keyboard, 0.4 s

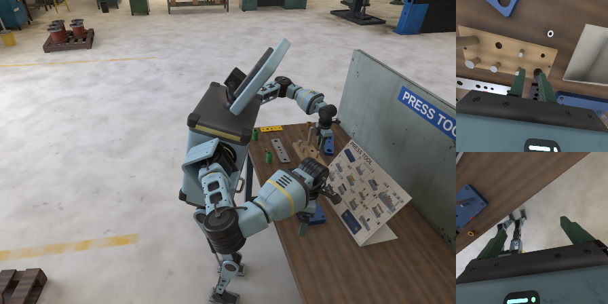R 250 770 653, 1 100 0, -23 1 -97, 110. L 512 944 1325, 0 100 -1, 16 0 -99, 28. Base. Camera 1087, 0 60 80, 100 0 0

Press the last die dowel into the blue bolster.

L> d8 f43 w29
